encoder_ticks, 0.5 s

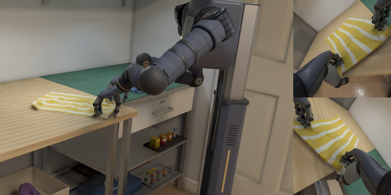R joints -20 11 -14 133 -9 -76 24, 366 -185 820, 2 0 -100, 100 -9 2, 47, tips 15 15 125, 21 76 126, 4 78 126, -13 77 122, -28 79 109. L joints 54 32 -96 117 15 -70 75, 419 21 820, 2 -1 -100, -92 39 -2, 48, tips 15 -15 124, 21 -79 125, 4 -78 125, -12 -75 122, -28 -80 109. Torso joints 732. Base. Camera 504 1500 1336, -16 -95 -28, -99 13 9
1818,2179,1890,3566,1943,1185,2319,47,15,15,125,21,76,126,4,78,126,-13,77,122,-28,79,109,2666,2412,960,3382,2215,1252,2900,48,15,-15,124,21,-79,125,4,-78,125,-12,-75,122,-28,-80,109,732,0,0,2048

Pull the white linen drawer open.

1831,2182,1888,3592,1949,1146,2316,49,15,15,125,21,79,125,5,78,125,-13,79,122,-28,80,109,2681,2416,971,3405,2237,1232,2894,48,15,-15,124,21,-79,126,4,-79,125,-12,-79,122,-27,-80,109,733,0,0,2048
